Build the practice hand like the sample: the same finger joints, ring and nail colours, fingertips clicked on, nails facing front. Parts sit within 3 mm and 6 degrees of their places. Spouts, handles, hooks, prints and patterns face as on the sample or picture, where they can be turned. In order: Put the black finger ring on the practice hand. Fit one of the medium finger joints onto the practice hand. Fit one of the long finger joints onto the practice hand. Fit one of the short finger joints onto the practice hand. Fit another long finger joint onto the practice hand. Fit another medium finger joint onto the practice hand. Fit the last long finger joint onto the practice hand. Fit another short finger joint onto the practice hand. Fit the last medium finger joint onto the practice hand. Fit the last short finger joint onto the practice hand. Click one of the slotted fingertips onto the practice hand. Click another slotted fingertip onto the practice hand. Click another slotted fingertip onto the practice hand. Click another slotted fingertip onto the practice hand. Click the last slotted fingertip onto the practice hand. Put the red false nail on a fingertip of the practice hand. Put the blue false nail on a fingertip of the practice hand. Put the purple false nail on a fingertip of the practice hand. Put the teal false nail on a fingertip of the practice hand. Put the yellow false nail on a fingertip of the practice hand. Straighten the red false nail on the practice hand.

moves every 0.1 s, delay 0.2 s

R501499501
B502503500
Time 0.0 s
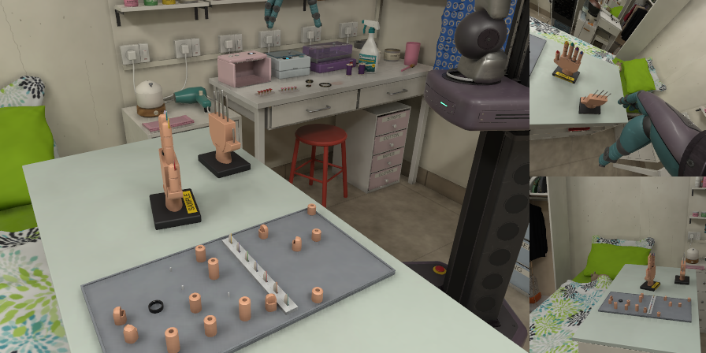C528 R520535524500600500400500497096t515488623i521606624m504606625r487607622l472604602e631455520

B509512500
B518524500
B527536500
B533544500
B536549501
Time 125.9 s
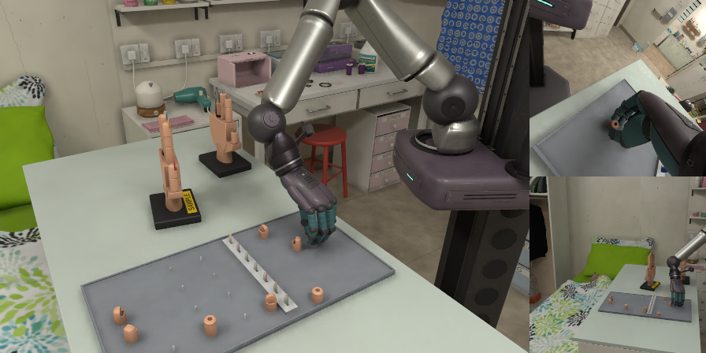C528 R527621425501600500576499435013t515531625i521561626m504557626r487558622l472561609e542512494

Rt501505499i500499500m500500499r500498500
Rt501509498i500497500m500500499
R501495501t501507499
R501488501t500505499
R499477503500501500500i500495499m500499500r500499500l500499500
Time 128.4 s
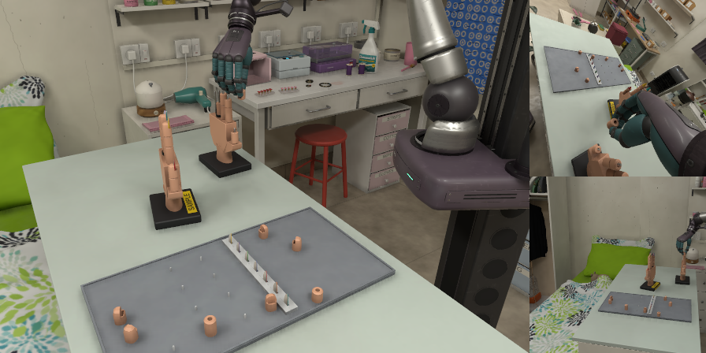C528 R484566497501600499460500408006t515535624i521562626m505551624r487551622l472554609e575494511

R473501549501525501500
R481509535500518501500
R489513520500510500500
R495513509
R499509503501502500500
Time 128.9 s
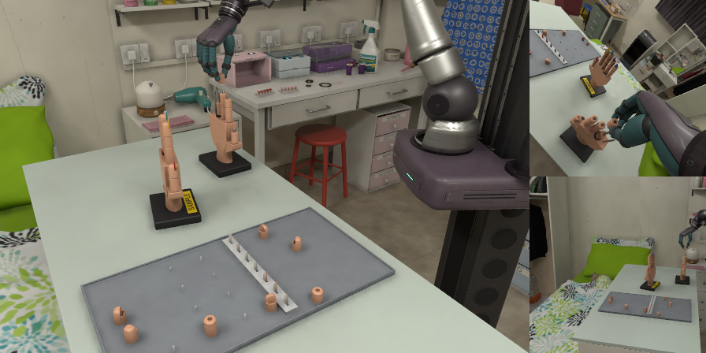C528 R473565517501600499431500427006t515535624i521562626m505551624r487551622l472554609e572497514

R501504500
hold
hold
hold
Ri500489496m499501500
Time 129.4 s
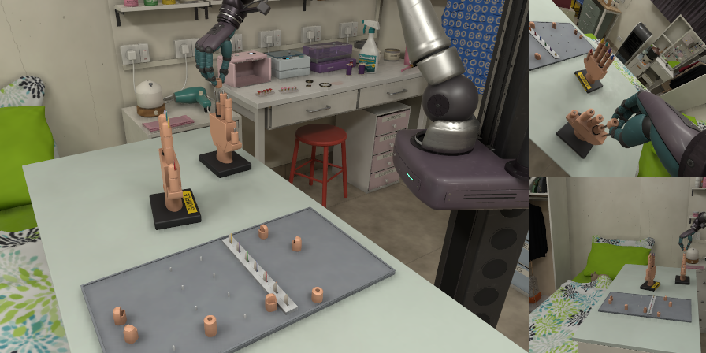C528 R472568520501600500428501430006t515535624i521562626m505551624r487551622l472554609e571498515

hold
R501499499
hold
Rt503510497i499490497m501498500
hold
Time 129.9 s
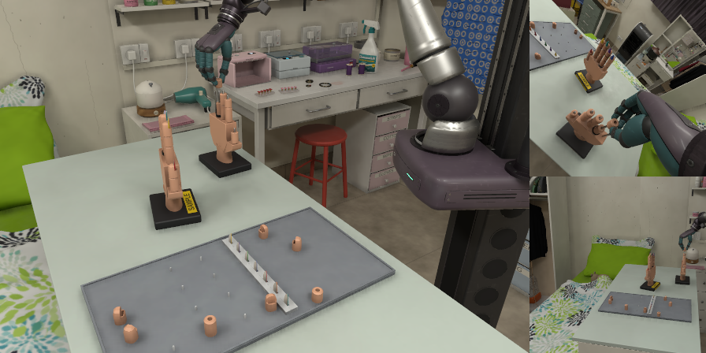C528 R472568519501600500428501430007t514535624i522561625m504552624r487551622l472554609e571498515

hold
hold
hold
hold
R502502500495500502500
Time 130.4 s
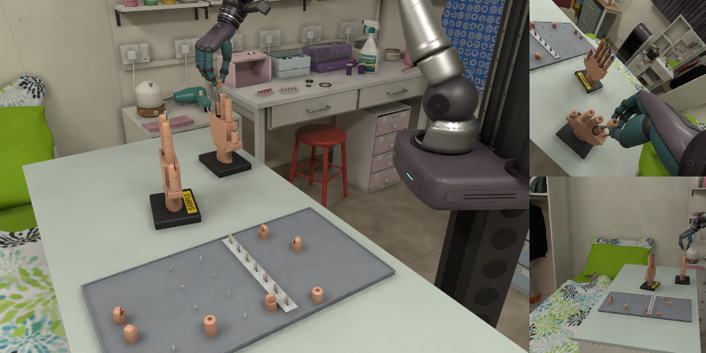C528 R472568519501600500428501430007t516535624i521561626m505551625r487551622l472554609e571498515

R502505501492500503500
R502509502492500503500
R502513502
R501517500498500501500
R501521499
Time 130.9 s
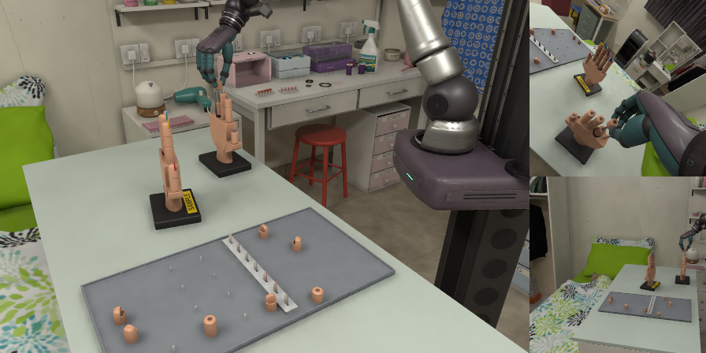C528 R472571520498600493428493431006t516535624i521561626m505551625r487551622l472554609e571500518

R501520499
R502516500
R502509500
hold
R501501499
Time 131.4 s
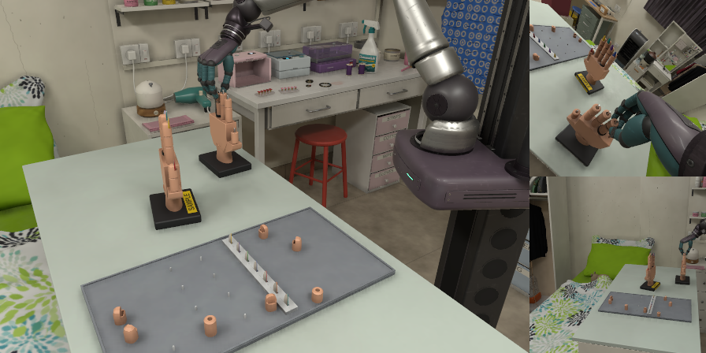C528 R472578520498600492428493431006t516535624i521561626m505551625r487551622l472554609e570501520

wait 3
Rt502507498i499492497
Rt501502499i500497499m500499500
Rt500499500i500501500m500501500r500501500l500501500
Rt500497500i500503500m500504500r500504500l500504500
Rt500495500i500505500m500506500r500506500l500506500
R501499500t500492500i500509500m500514500r500514500l500512500
Rt500495500i500506500m500517500r500513500l500509500
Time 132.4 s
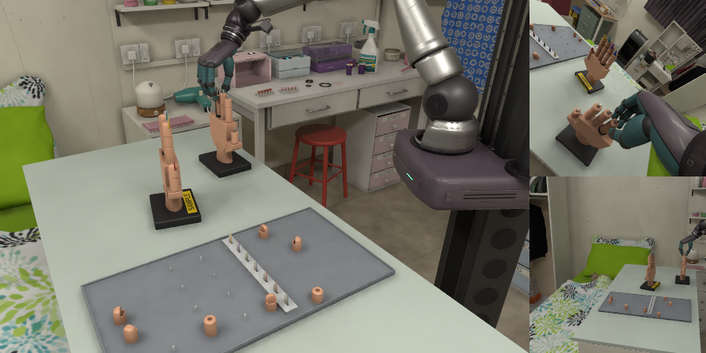C528 R472578519498600492428493431011t515532624i521563626m505553624r487553622l472556609e570501520

Ri500501500m500511501l500509500
Ri500497500m500504501
hold
R501497499m500498500
R501488499
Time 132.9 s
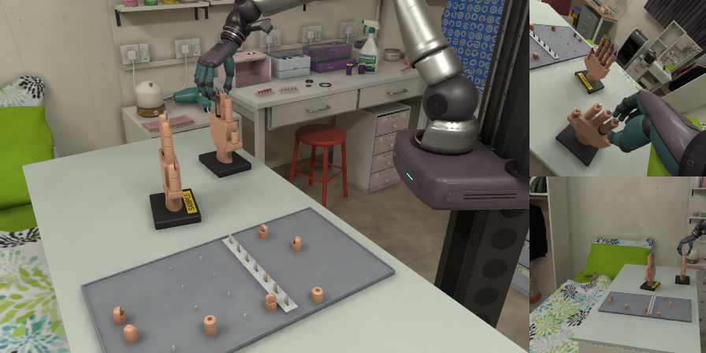C528 R472578520498600492428493431026t515526624i521567626m504568625r487567622l472569609e570501520

R501478498
R502469490
R502466478500499500500
R503470458501498500500
R504476441501497500500
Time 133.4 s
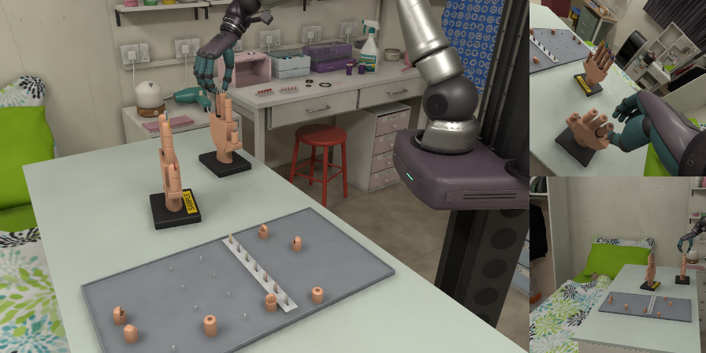C528 R472570517498600492428493431025t515526624i521567626m504566625r487567622l472569609e572499518

R505485428501497500500
R506492423501497500500
R506498421501497500500
R506503421501496499500
R506506421501496499500
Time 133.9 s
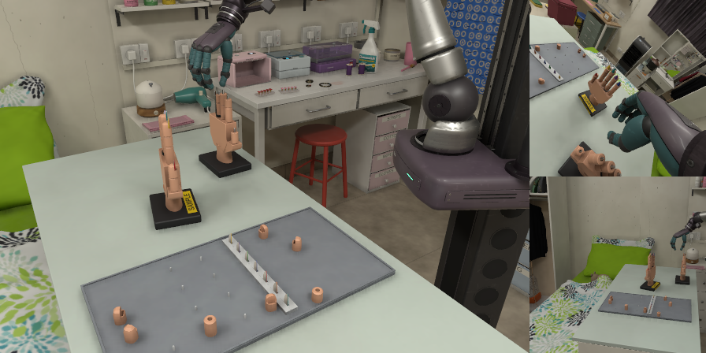C528 R473564490498600493431494428025t515526624i521567626m504566625r487567622l472569609e575492506

R506508422501496500500
R506510422501497500500
R506511422501497500500
R506513422501497500500
R506514423501497500500
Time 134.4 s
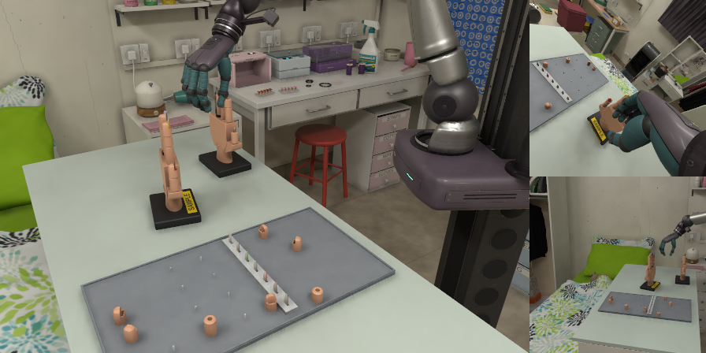C528 R475568458499600495435496424025t515526624i521567626m504566625r487567622l472569609e574490497

R506516423501496500500
R506518424
R506519424501496501500
R506521424
R506522425501497500500
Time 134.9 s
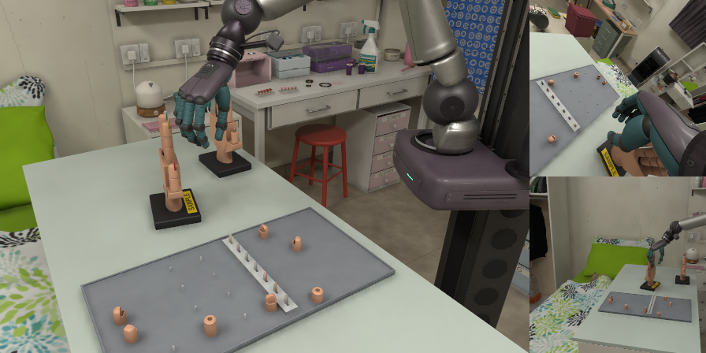C528 R477575427500600497439498421025t515526624i521567626m504566625r487567622l472569609e566492487

R506524425501497500500
R506526427501497500500
R506529427501497501500
R506532429500497501500
R506535431500497500500
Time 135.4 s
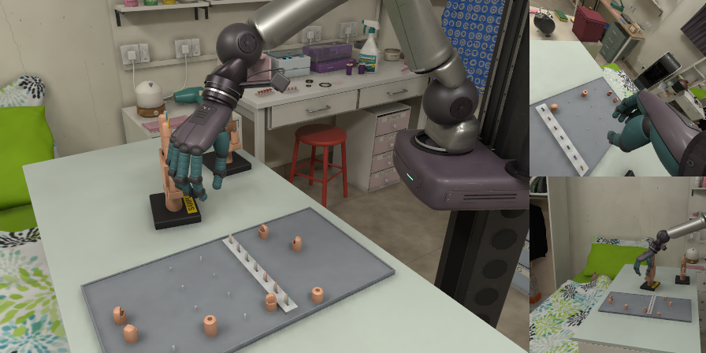C528 R478585397501600499442499419025t515526624i521567626m504566625r487567622l472569609e556498471

R505539434500497500500
R505543439501497500500
R504545452
R504543466500498501500
R503536481
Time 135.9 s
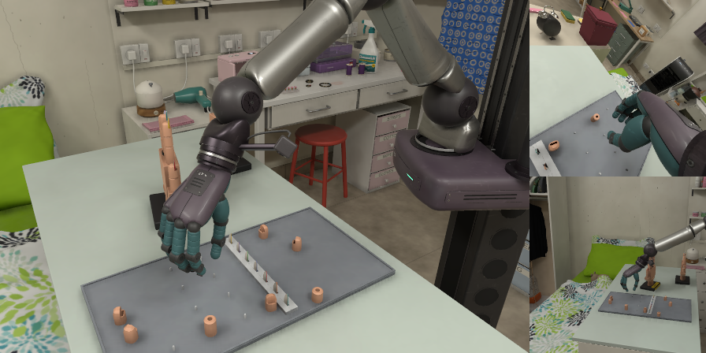C528 R480599372501600500445500416025t515526624i521567626m504566625r487567622l472569609e548508456

R502526491
R501516498
R501507500
hold
hold
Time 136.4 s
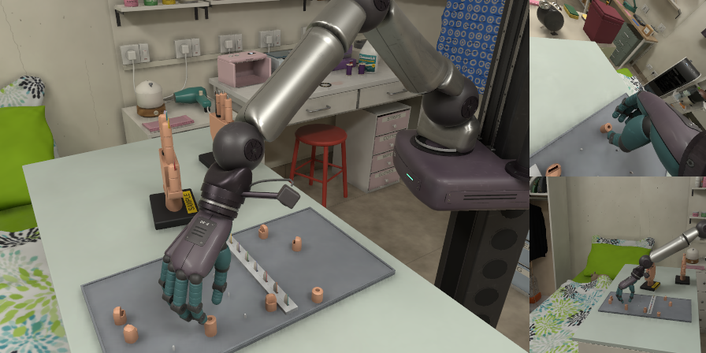C528 R480612365500600500446500416025t515526624i521567626m504566625r487567622l472569609e544516448

hold
hold
hold
R501498502
hold
hold
R501499502
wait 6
R501503501
R501507501
R501511501
R501513501t500505500i500494500m500495500r500495500l500495500
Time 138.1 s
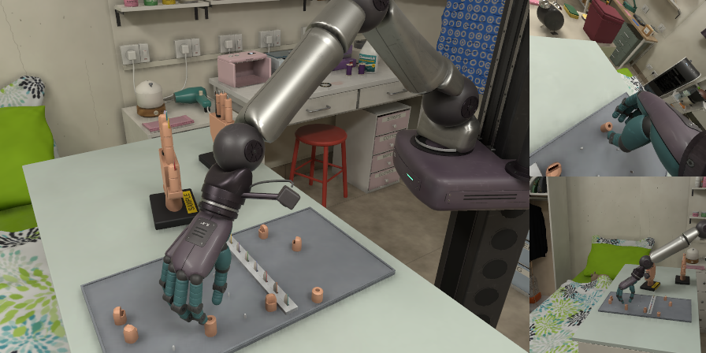C528 R480612365500600500446500416025t515526624i521567626m504566625r487567622l472569609e543517448

R501513501
R501512501i500494500r500494500l500495500
R501508501t500504500i500494500m500495500r500494500l501495500
Rt500504500i500496500m499495500r500494500l501495500
Rt500499500i499499499r500494500l500495500
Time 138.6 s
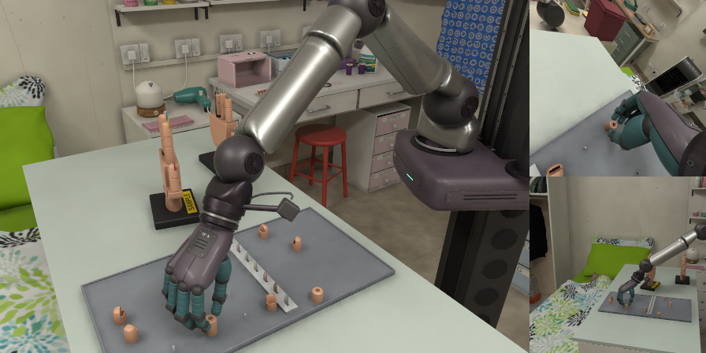C528 R480618365500600500446500416016t515531624i521561626m505562625r487562622l472564609e542519447

Rm500495500r500494500l500495500
Rm500495500r500494500l500495500
Rm500495500l500495500
Rt500502500m500500499r500499500l500498500
Rt500507498i500497499m500500499
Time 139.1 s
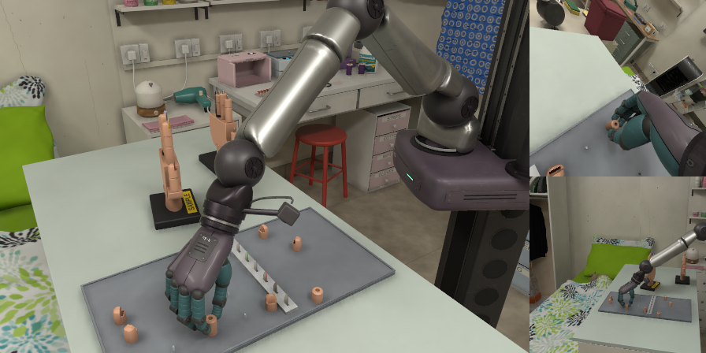C528 R480619365500600500446500416013t515530624i521561625m504555625r487554622l472557609e542519447

R501495501
R500488501t500506499m500498500
R500478502i500496499m500498499
R500470504t501506499i500495499m501497499
R500461512500501500500t501507498l500499500
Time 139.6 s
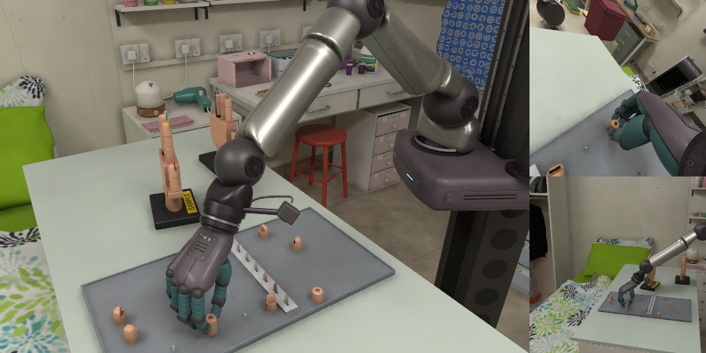C528 R480617365500600500446500416011t515532624i521561625m504554625r487552622l472555609e542518447

R499453525500502500500
R497448539500504500500t501508498i500494499m500497499r500499500
R497448552500504500500
R496452560500505500500
R496456566500505500500
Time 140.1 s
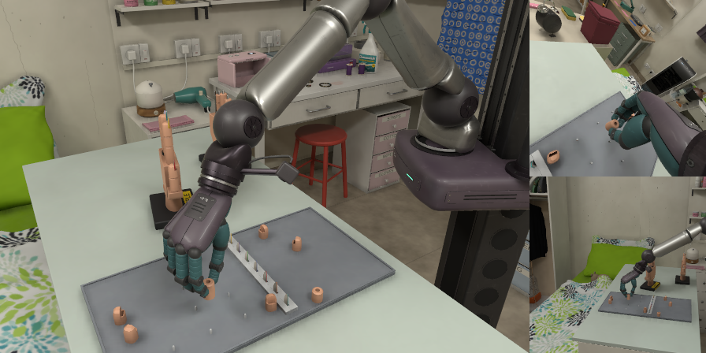C528 R479600374500600500444500417010t515532624i521560626m504554625r487552622l472554609e549507456

R496460569500505499500t501509498i499494498
R496463571500505499500m500497499
R496466572500506499500t502511497i499492497
R495469573500506500500
R495471574501506500500e528484528
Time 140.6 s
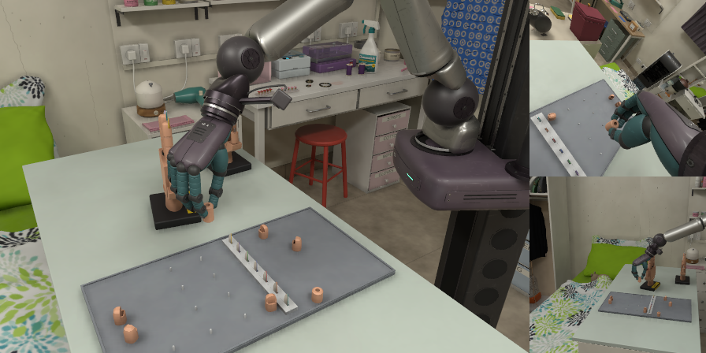C528 R478585397500600499439500421009t515533624i521560626m504553625r487552622l472554609e556498471

R495473575501506500500
R495474575500506500500
R496476576500506500500
R495477577500506500500
R495478577500506500500
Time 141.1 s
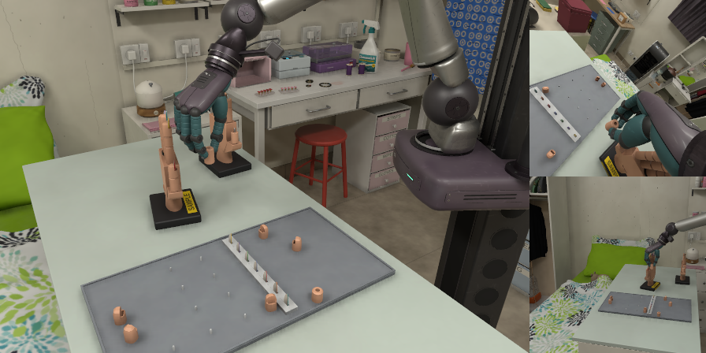C528 R475572430500600500432500427009t515533624i521560626m504553625r487552622l472554609e570490485

R495480577500506499500
R495481577500506499500
R495483578500506500500
R495484578501506500500
R496486578500507500500
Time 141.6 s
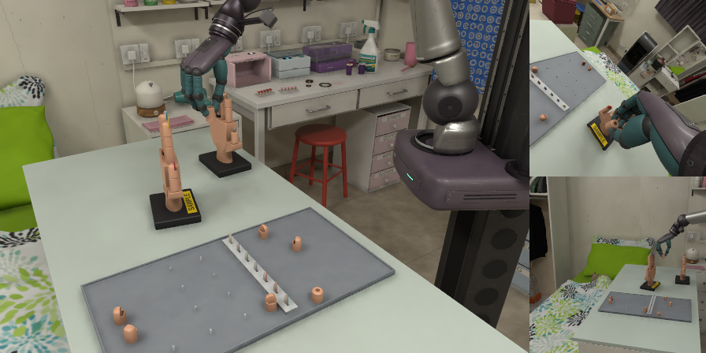C528 R473564461501600499426500433009t515533624i521560626m504553625r487552622l472554609e576489492

R496488578500507500500
R495491579500507500500
R495493579500506500500
R495498578501506500500
R496503578501506500500
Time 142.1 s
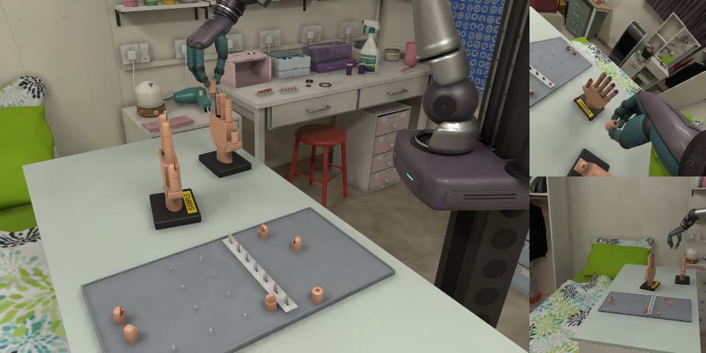C528 R471559489500600499420500439009t515533624i521560626m504553625r487552622l472554609e576490498

R496510570501506500500
R497518558500505500500
R498522540
R500523522
R501517509
